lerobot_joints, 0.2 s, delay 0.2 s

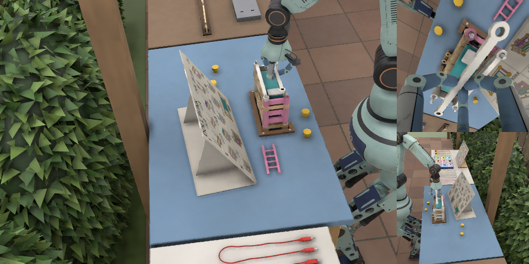R joints 23 -5 129 2 43 -24, 294 -137 186, 3 -6 -100, 100 1 3, 10, tips 0 -18 132, 8 6 131, -10 6 131. Torso joints 196. Base. Camera 548 1048 1164, 1 -70 -71, -99 8 -10
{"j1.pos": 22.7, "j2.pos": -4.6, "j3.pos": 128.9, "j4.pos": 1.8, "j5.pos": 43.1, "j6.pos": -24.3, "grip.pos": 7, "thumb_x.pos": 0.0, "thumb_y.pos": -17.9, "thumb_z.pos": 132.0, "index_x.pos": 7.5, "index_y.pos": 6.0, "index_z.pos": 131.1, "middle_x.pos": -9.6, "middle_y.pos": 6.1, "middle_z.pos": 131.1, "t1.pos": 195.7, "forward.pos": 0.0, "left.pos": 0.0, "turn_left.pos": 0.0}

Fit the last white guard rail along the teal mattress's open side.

{"j1.pos": 22.0, "j2.pos": -4.4, "j3.pos": 131.1, "j4.pos": 2.1, "j5.pos": 41.5, "j6.pos": -23.4, "grip.pos": 0, "thumb_x.pos": 0.0, "thumb_y.pos": -11.4, "thumb_z.pos": 128.7, "index_x.pos": 6.5, "index_y.pos": -0.5, "index_z.pos": 128.2, "middle_x.pos": -9.7, "middle_y.pos": 2.2, "middle_z.pos": 130.0, "t1.pos": 195.7, "forward.pos": -0.2, "left.pos": 0.0, "turn_left.pos": 0.0}
